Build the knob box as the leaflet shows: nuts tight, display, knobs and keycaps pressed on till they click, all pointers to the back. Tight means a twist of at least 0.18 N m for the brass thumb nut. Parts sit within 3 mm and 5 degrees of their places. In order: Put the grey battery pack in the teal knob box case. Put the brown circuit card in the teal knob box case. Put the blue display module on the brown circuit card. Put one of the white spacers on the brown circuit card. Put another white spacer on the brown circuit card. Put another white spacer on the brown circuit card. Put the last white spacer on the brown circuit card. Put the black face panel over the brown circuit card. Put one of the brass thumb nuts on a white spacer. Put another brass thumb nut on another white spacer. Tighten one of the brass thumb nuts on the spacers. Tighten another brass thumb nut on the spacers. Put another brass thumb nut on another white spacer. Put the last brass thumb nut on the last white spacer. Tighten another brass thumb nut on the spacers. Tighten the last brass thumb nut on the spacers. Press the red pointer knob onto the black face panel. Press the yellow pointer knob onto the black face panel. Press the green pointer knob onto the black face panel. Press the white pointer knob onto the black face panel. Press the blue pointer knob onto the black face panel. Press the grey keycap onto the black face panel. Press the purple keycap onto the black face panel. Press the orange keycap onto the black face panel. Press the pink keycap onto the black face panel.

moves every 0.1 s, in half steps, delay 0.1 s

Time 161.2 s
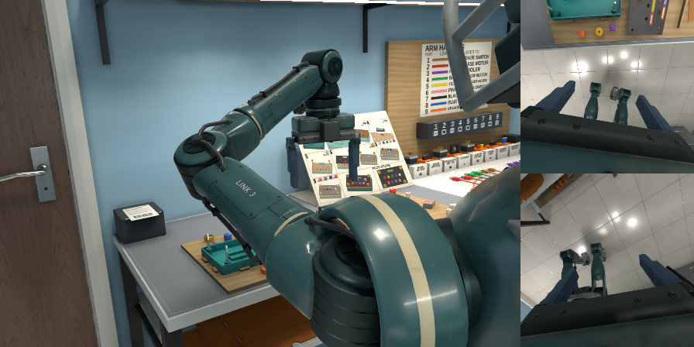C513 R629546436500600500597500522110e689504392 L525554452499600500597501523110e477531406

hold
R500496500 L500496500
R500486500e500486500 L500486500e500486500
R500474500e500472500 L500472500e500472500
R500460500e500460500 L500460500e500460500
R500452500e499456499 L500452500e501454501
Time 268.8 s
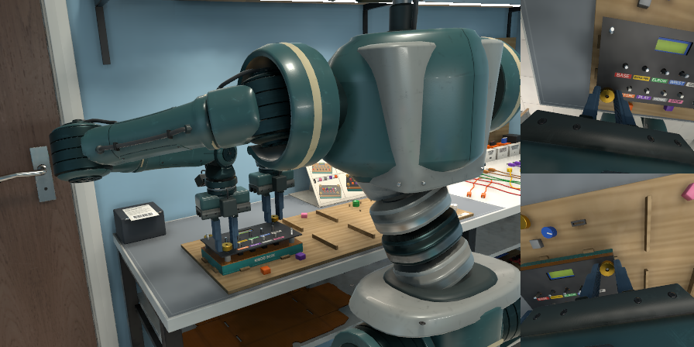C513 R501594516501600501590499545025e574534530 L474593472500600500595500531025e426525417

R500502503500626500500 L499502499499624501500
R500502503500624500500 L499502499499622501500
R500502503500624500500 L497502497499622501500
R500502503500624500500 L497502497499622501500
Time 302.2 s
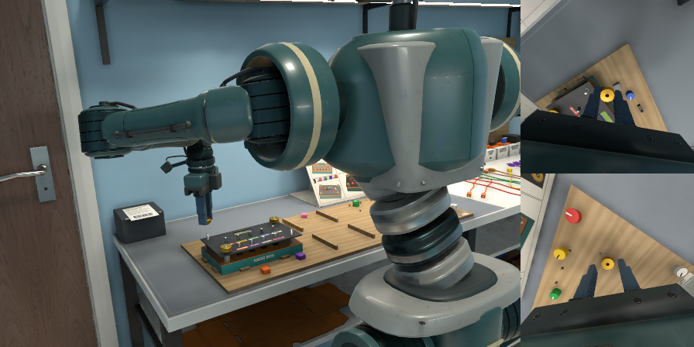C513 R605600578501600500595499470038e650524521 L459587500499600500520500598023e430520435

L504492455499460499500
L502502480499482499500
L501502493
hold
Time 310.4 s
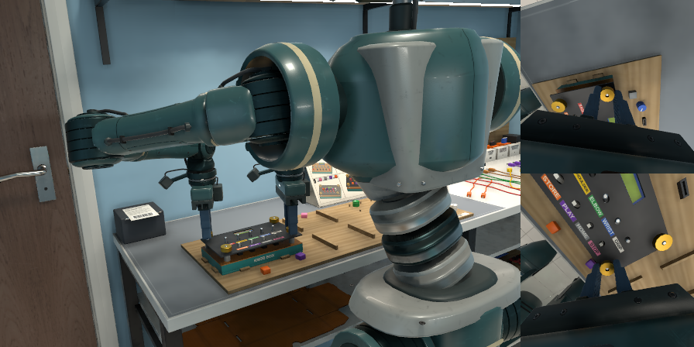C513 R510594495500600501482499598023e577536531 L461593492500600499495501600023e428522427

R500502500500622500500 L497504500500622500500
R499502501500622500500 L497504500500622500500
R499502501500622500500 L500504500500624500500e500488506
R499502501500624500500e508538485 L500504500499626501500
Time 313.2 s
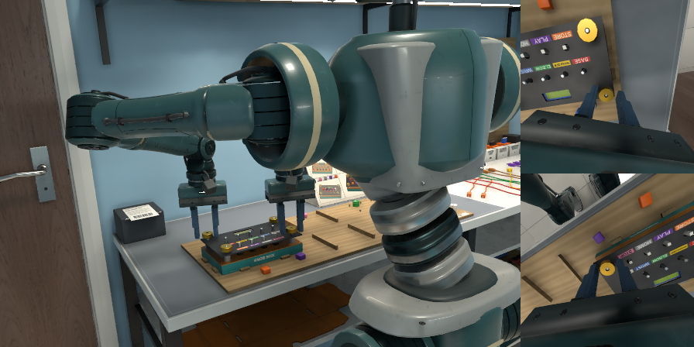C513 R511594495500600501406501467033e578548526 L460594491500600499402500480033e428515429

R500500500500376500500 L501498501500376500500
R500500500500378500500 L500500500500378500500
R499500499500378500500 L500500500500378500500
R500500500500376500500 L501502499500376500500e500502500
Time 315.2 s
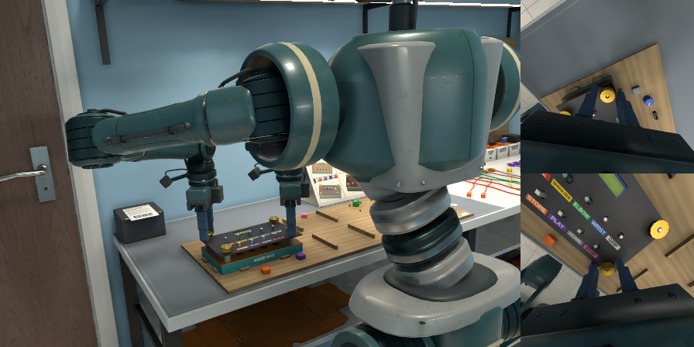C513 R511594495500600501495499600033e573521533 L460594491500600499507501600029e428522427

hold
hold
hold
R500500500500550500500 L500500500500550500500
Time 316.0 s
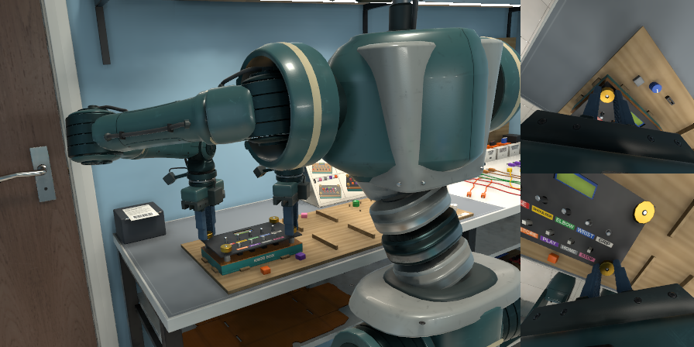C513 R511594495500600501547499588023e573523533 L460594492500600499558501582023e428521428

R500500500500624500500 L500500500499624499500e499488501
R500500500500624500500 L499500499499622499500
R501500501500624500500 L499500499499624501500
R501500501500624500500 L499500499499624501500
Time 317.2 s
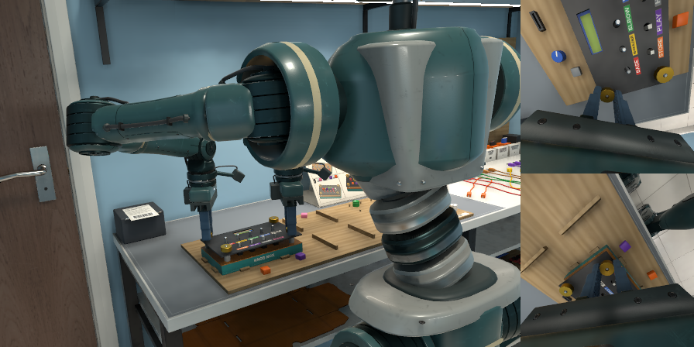C513 R510594495500600501498501400023e577537530 L461594491500600499486499401023e428517429

R503500500500624500500 L496500502499624501500e499486501
R503500500499622499500 L496500502500622500500
R501500499499622499500 L496500502501622501500
R501500499500624500500 L496500502501624501500e502494504
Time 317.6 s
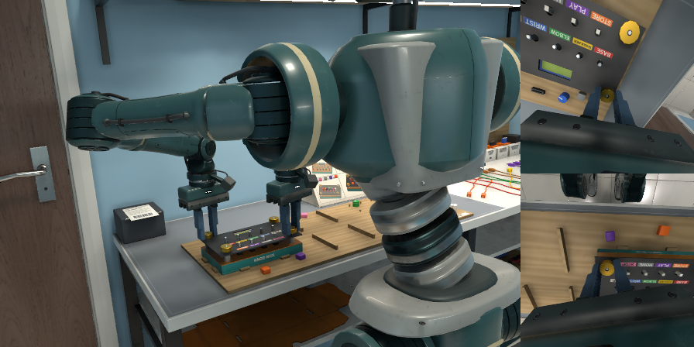C513 R510594495500600501421501439023e578543528 L461594491500600499414500449023e428515429

R500500500499614501515 L496500502499614501514
R500500500499574501510 L496500502499574501510
L500500500500528500500
R500500500500504500500
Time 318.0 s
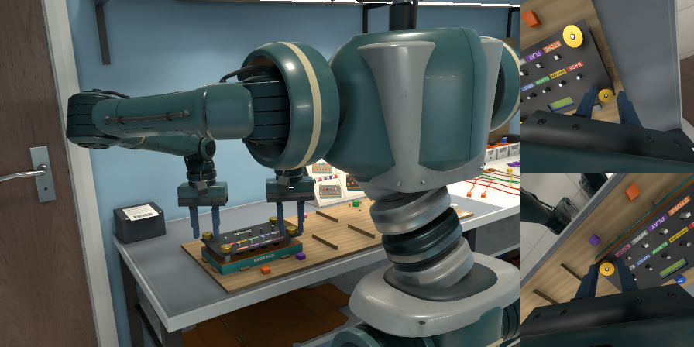C513 R511595495500600501400500500033e579549525 L460594492499600499401500513033e428514430

R500500500500492500500 L500500500500492500500
R500500500500450500500 L500500500500450500500
R500500500501406499500 L501500501501406501500e500502500
R500498500500382500500 L500500500501382501500
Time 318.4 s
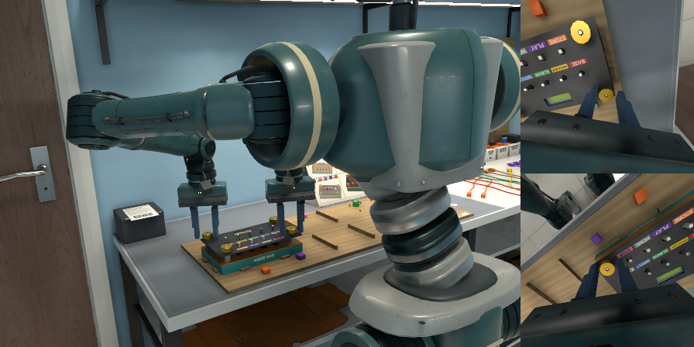C513 R511595495500600501403500477033e579548526 L460594492500600499401499489033e428515430

R500498500500378500500 L500500500501378499500
R501500499500376500500 L500500500501376499500e498502496
R500500497500376500500 L500500500500376500500
R500500500500378500500 L503500500500378500500
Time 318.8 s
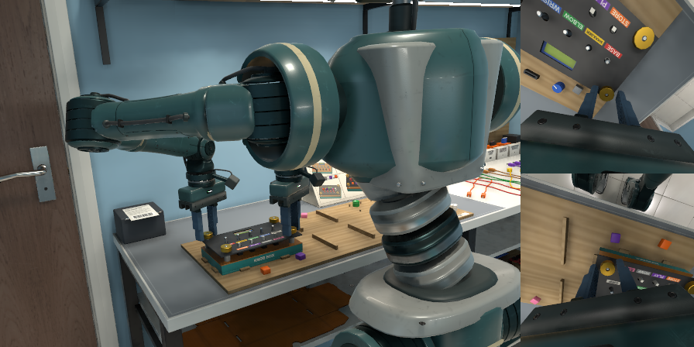C513 R511595495500600501455501411033e578541529 L460594492500600499444500417033e427516429

R500500500500376500500 L500500500500376500500
R500500500500378500500 L499500499500378500500e501504501
R500500500500378500500 L500498500500378500500
R500500500500376500500 L501500501500376500500
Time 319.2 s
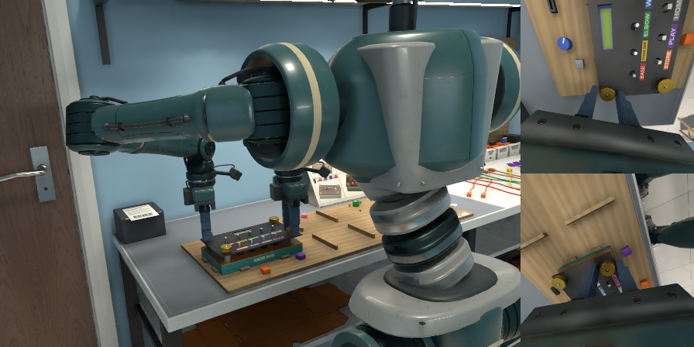C513 R511594495500600501542501409033e576535531 L460594491500600499530499404033e427517429

R500500500500376500500 L500502500500376500500
R500498500500376500500 L500500500500376500500e500502500
R500498500500376500500 L501500499500376500500
R500500500500378500500 L500498500500378500500
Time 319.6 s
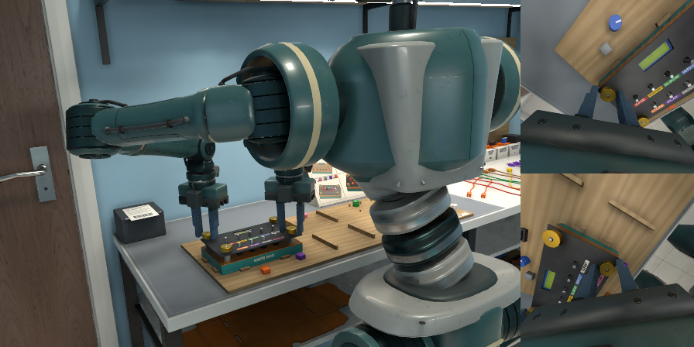C513 R511594495500600501597500476033e575529532 L460594492500600499593500464033e427518428

R500500500500378500500 L500500500500378500500
R500500500500378500500 L500500500500378500500
R501500499500378500500 L500500500500378500500e501504501
R500500500500378500500 L500500500501378501500
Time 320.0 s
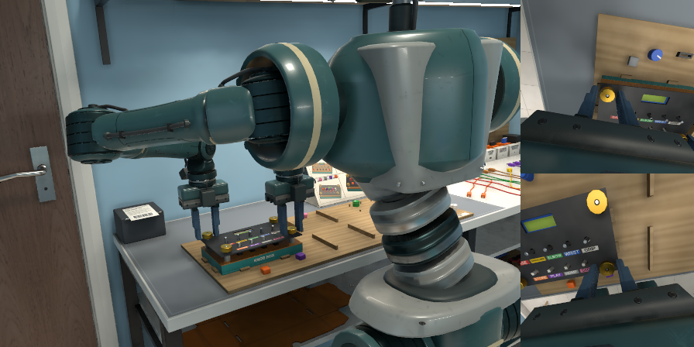C513 R510594495500600501580499560033e574525532 L460594492500600499587500549033e428520428

R500500500500376500500 L500500500501376501500
R500500500500376500500 L501502499500376500500
R500500500500384500467 L500500500500384500467e500502500
R500500500500426500500 L500500500500426500500
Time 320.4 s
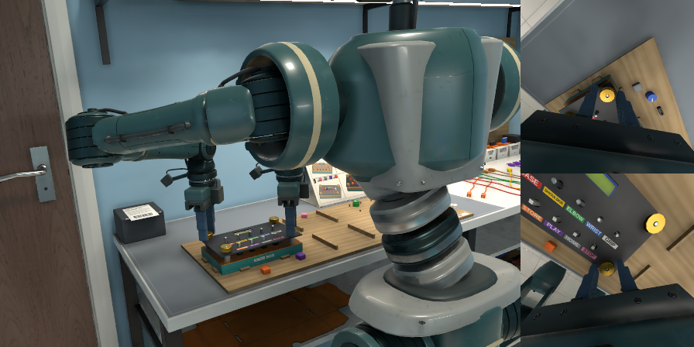C513 R511594495500600501504499600033e573521533 L461594491500600499517501599033e428522427

R500500500500472500500 L499498501500472500500
L500500500500494500500
hold
hold
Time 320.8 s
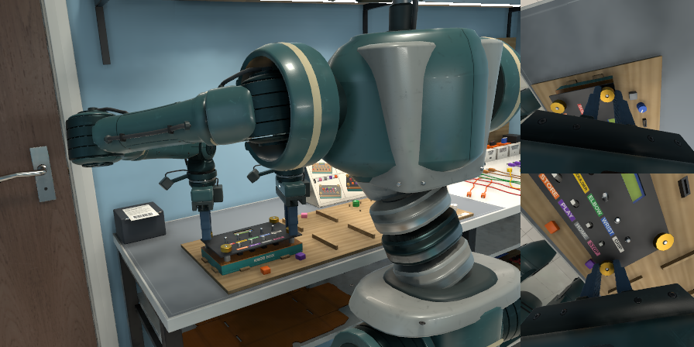C513 R511594495500600501482499598023e573520533 L460594492499600499494501600023e428522427

R500500500500550500500 L500500500500550500500
R500500500500598500500 L500500500500600500500
R500500500500622500500 L500500500500622500500
R500500500499622499500 L500500500499622499500e499488501
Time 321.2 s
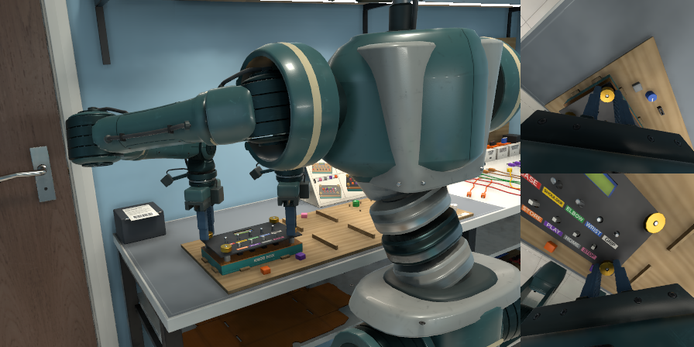C513 R511594495500600501526499597023e573521533 L460594492499600499538501592023e428522427

R500500500499624499500 L499500499499624499500
R500500500499624499500 L499500499500624500500
R500500500500626500500 L499500499500624500500e500492503
R501500501500622500500 L499500499499622501500
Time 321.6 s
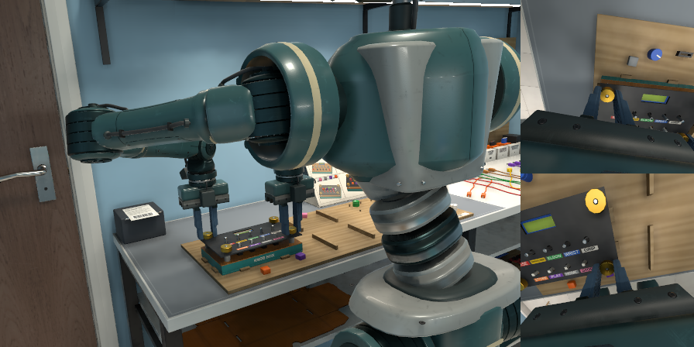C513 R510594495500600501592500540023e574525532 L461594492500600500596500528023e427520428

R501500501499622499500 L499500499499622501500
R501500501499624499500 L497500500499624501500e500492503
R501500501500624500500 L497500500499622501500
R501500501500622500500 L497500500499622501500
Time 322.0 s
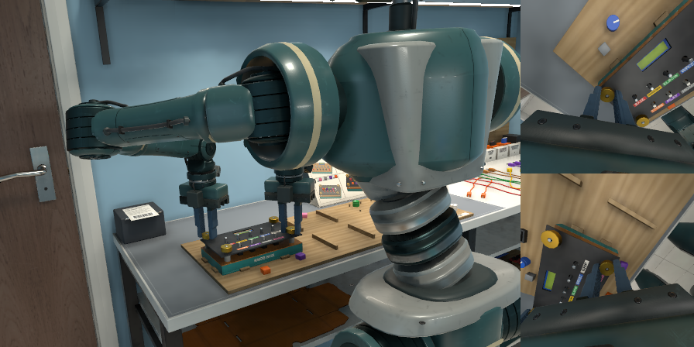C513 R510594495500600501588500453023e575529532 L461594491500600499582500443023e427518428

R501500501499622499500 L497500500499622501500e500492503
R501500501499622499500e507532493 L496500502499622501500
R503500500499622499500 L496500502499624501500e500486506
R503500500500622500500 L496500502500622500500
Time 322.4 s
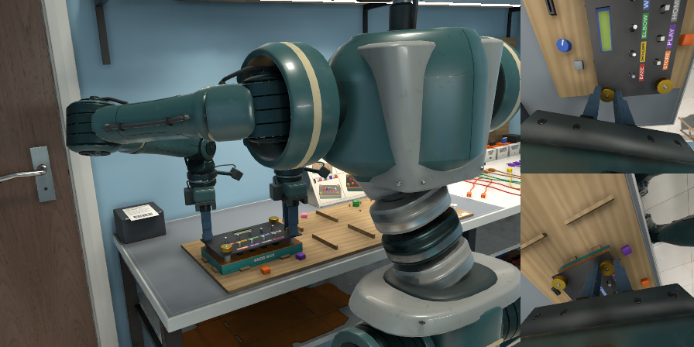C513 R510594495500600501520501402023e576535531 L461594491500600499508499400023e428517429

R503500500499624499500 L496500502499622501500
R503500500499622499500 L496500502499622501500
R503500500499622499500 L496500502499624501500e500490503
R501500499499624499500 L497500500501624501500
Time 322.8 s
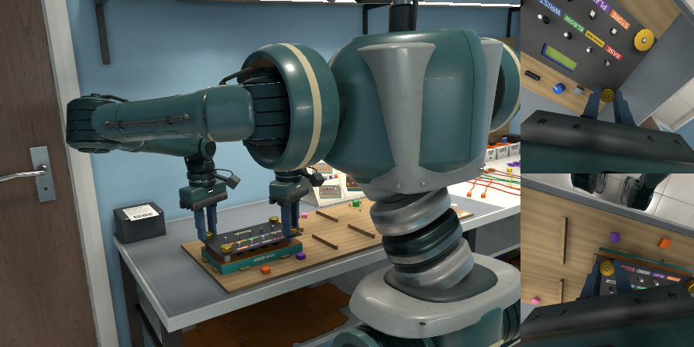C513 R510595495500600501436501423023e577541529 L461594491500600499427499432023e428516429

R501500499499622499500 L496500502500622500500
R500500500500616500514 L496500502499616501515e500492503
R500500500500574500510 L496500502499574501510
R500498500499528501500 L500500500500528500500
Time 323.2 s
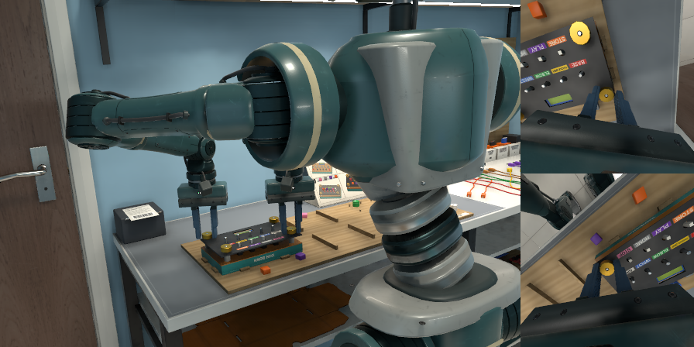C513 R510595495500600501400500495027e578547526 L460594492500600499400500508032e428514430

hold
R500500500500492500500 L500500500500492500500
R500502500500450500500 L500500500501450501500
R500500500500404500500 L501500501501406501500
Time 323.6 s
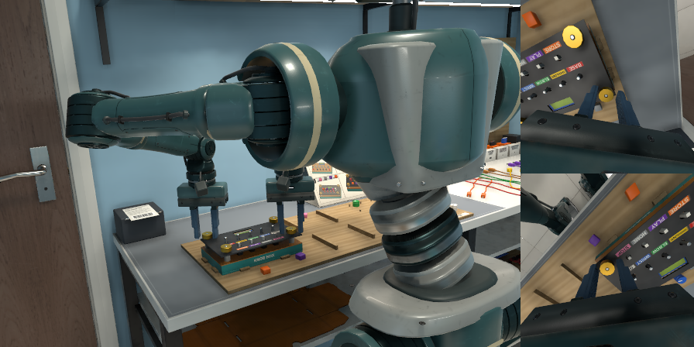C513 R510595495500600501400500495033e579548526 L460594492500600499400500507033e428514430

R500500500500382500500 L500500500500382500500e500502500
R500500500500376500500 L500500500500376500500
R500500500500376500500 L500498500501376501500
R501498499500376500500 L501500499501376501500
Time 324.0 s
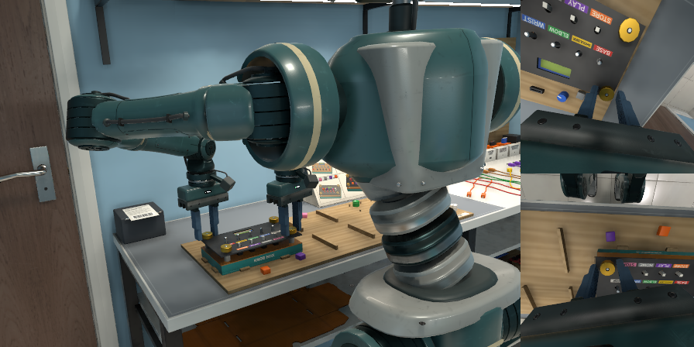C513 R510595495500600501437500422033e578542528 L460594492499600499428499431033e428515429

R501498499500378500500 L500500500501378499500e500506497
R500500500500378500500 L500500500501378499500
R500500500500378500500 L500500503500376500500
R499500499500376500500 L500500500500376500500e500502500
